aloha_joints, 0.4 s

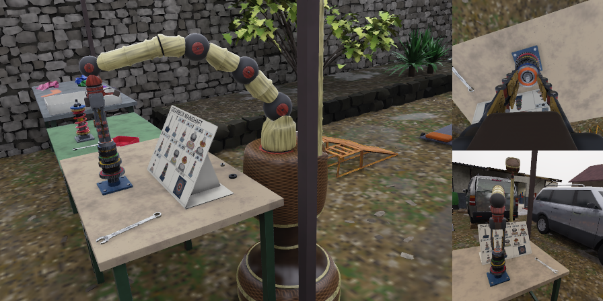R joints 15 39 11 51 0 80 -3, 758 -200 232, -1 0 -100, -22 -98 0, 44. Torso joints 106. Base. Camera 985 1333 670, -42 -84 -35, -88 48 -7
[0.270, 0.673, 0.191, 0.884, 0.001, 1.399, -0.050, 0.34, 0.106, 0.000, 0.000, 0.000]

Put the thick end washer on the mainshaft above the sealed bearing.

[0.270, 0.672, 0.188, 0.882, 0.002, 1.406, -0.051, 0.34, 0.106, 0.000, 0.000, 0.000]
